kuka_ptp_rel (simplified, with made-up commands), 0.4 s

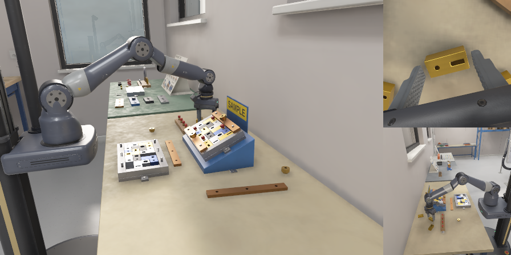R joints -12 70 39 0 70 145, 686 136 30, 0 0 -100, -73 68 0, 66. Torso joints 537. Base. Camera 296 -1137 457, 23 92 -32, 97 -25 -3

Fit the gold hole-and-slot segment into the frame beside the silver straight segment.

PTP_REL {A1 -0.01, A2 0.50, A3 -0.32, A4 -0.02, A5 -0.16, A6 0.01}
GRIP(65.9)
